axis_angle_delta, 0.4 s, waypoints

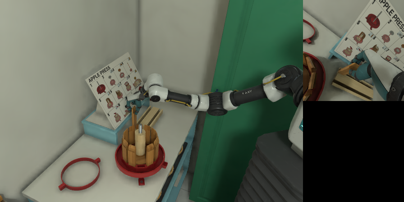R 523 -574 1022, 0 -1 -100, 76 -65 0, 6, tips 15 37 124, 24 58 125, 7 59 125, -10 40 62, -20 36 57. Base. Camera 729 379 1727, -25 -80 -55, -96 28 3

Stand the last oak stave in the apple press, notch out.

position: 0.0 2.6 2.1; rotation: 0.25 0.20 0.95 0.5; gripper: 0.0; thumb: 0.3 2.2 -0.9; index: -0.2 -1.2 -0.5; middle: -0.1 -1.0 -0.5; ring: 0.0 0.0 0.0; little: 0.1 0.0 0.0
